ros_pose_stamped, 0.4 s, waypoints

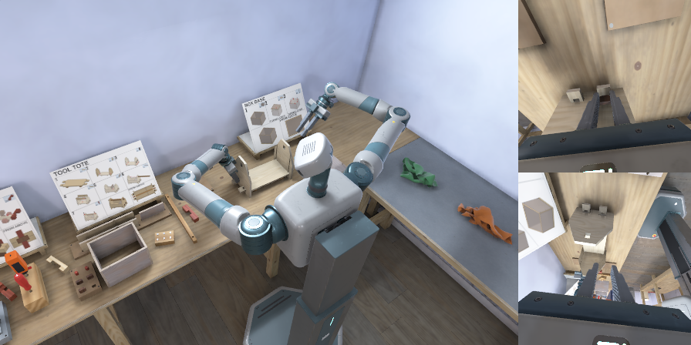R 552 -373 1182, 3 64 -77, -100 5 -1, 30. L 674 -46 914, -1 -33 -94, 100 -4 0, 25. Base. Camera -495 649 2342, 57 -41 -71, -57 -82 3
right_pose: {position: {x: 0.5525, y: -0.3730, z: 1.1819}, orientation: {x: -0.649, y: 0.679, z: 0.235, w: 0.250}}
right_gripper: {position: 0.0300}
left_pose: {position: {x: 0.6742, y: -0.0458, z: 0.9141}, orientation: {x: 0.711, y: 0.683, z: -0.121, w: 0.119}}
left_gripper: {position: 0.0248}
base: {forward: 0.0000, left: 0.0000, turn_left: 0.000}

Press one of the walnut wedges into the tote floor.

right_pose: {position: {x: 0.5522, y: -0.3728, z: 1.1819}, orientation: {x: -0.649, y: 0.679, z: 0.235, w: 0.250}}
left_pose: {position: {x: 0.6742, y: -0.0453, z: 0.9109}, orientation: {x: 0.711, y: 0.682, z: -0.121, w: 0.123}}
left_gripper: {position: 0.0398}
base: {forward: -0.0001, left: -0.0001, turn_left: 0.000}
